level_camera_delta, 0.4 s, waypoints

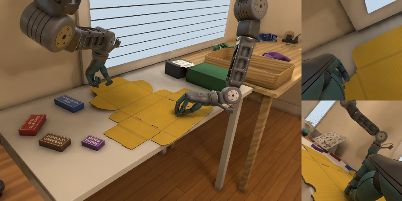R 139 518 897, -65 76 -2, -76 -65 -4, 0, tips 12 48 121, 21 48 125, 3 52 126, -12 47 122. L -187 455 987, 33 93 -17, 83 -37 -42, 26, tips 16 -18 107, 17 -74 107, 6 -44 74, -10 -40 66. Base. Camera 1271, 2 46 89, 100 -4 0

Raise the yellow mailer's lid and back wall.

R499506501500500499500t504499501i499495498m502495498r500500500 L477563513504500506501t500500500i499498500m500500500r500499500 B500500500
